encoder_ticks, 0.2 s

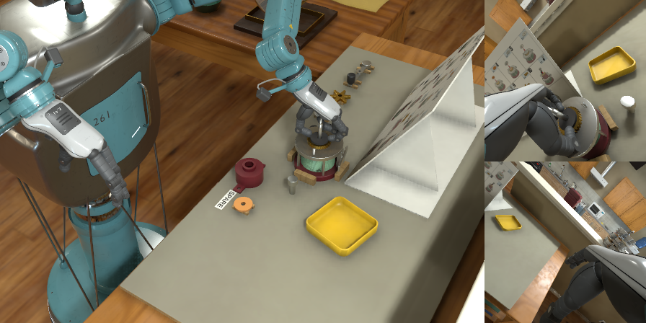R joints 141 69 -83 118 -85 98 -130, 433 -305 316, 0 0 -100, 100 0 0, 96, tips 15 -12 123, 21 106 124, 4 106 125. L joints 123 42 -114 112 63 -71 89, 568 197 87, 0 0 -100, -98 -21 0, 21, tips 16 -22 106, 17 -71 107, 6 -44 70. Torso joints 222. Base. Camera 993 -702 944, -42 60 -68, 83 55 -3
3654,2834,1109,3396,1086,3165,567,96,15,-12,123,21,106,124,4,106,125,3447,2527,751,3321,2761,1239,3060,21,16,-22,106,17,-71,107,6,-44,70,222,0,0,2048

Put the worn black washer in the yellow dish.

3654,2834,1109,3396,1086,3165,566,96,15,-12,123,21,106,124,4,106,125,3456,2529,759,3321,2776,1231,3049,6,16,-25,105,17,-68,106,6,-44,67,222,0,0,2048
